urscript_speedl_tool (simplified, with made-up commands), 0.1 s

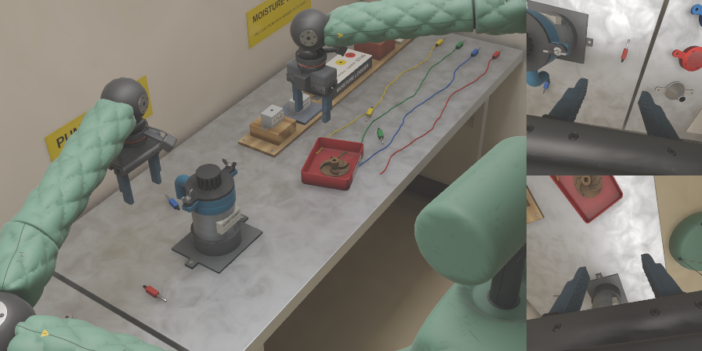R 56 927 1463, 0 100 0, 75 0 -66, 70. L -306 917 1191, 0 100 1, -62 0 -79, 69. Camera 1199, -4 60 80, 100 6 0

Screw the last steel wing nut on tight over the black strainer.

right: speedl(in_tool([-0.002, -0.001, 0.000, 0.00, 0.00, 0.00]), a=5)
right: rq_move(92)
left: speedl(in_tool([-0.013, 0.051, 0.053, -0.04, -0.01, 0.02]), a=5)
left: rq_move(96)
